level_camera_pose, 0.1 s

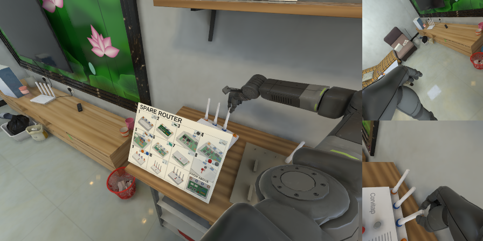R 264 459 617, -1 100 3, -4 -3 100, 0, tips 15 36 124, 17 57 125, 6 45 70, -10 42 62, -22 40 57. L -511 213 -121, 0 100 0, 76 0 -65, 96, tips 15 12 123, 21 -106 124, 4 -106 125, -13 -107 122, -28 -104 102. Base. Head -39 40. Camera 639, 1 66 75, 100 -1 0
R566615404499600503496497600000t500500500i500500500m500500500r500500500l500500500 L372553220500600500576500435096t500500500i500500500m500500500r500500500l500500500 B500500500 E500500

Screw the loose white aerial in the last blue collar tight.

R566615404499600503496497600006t503496500i498505500
